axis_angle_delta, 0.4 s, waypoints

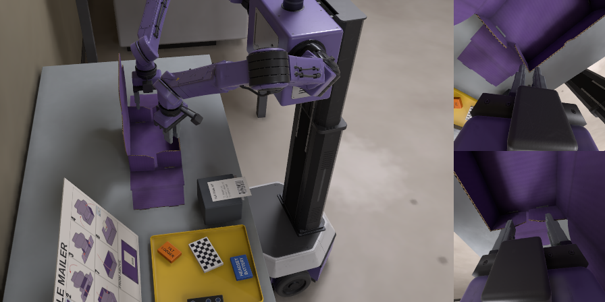R 490 -110 83, 1 0 -100, 99 -14 1, 65. L 462 129 132, -1 -18 -98, -83 -54 10, 19. Base. Camera 664 1267 1147, -23 -69 -68, -95 30 2

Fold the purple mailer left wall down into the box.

right position: 0.2 -0.1 -0.7; rotation: -0.06 1.00 -0.01 0.7; gripper: 6.6
left position: 4.9 10.5 -3.9; rotation: 0.24 0.08 0.97 30.7; gripper: 0.8
base: 0.0 0.0 0.0
